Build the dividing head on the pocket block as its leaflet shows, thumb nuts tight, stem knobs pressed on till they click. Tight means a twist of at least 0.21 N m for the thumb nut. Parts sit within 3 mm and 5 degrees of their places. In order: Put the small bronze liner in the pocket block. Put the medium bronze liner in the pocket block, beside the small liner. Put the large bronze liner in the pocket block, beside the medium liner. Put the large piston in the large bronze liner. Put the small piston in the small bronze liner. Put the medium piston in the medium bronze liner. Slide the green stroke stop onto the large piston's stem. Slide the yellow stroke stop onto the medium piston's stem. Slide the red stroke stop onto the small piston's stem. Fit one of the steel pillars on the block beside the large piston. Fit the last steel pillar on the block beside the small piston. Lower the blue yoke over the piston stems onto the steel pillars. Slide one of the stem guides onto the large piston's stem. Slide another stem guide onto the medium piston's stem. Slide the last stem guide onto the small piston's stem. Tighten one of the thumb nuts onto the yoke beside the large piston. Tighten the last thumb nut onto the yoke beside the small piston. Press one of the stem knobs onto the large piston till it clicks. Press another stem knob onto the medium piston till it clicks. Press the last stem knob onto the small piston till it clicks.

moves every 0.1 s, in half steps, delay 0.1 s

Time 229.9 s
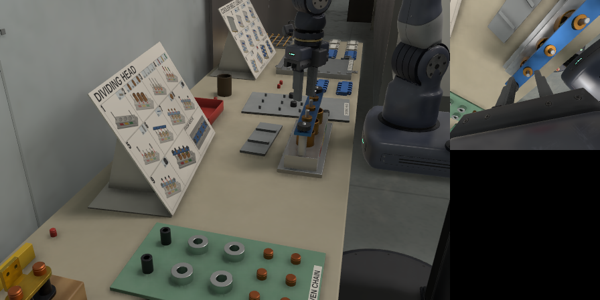C527 R543596513499600499573501569039e612492538

R512518604503490499500
R511516603502492501500
R512518604500492500500
R512518601501490498500
R512518601503490499500
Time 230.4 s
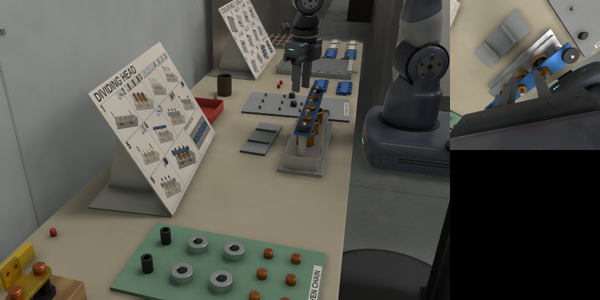C527 R546601542499600499566501575036e615492542

R511518603502490501500
R511516603502490501500
R510516605503490499500
R509518602503490499500
R510518605502490501500
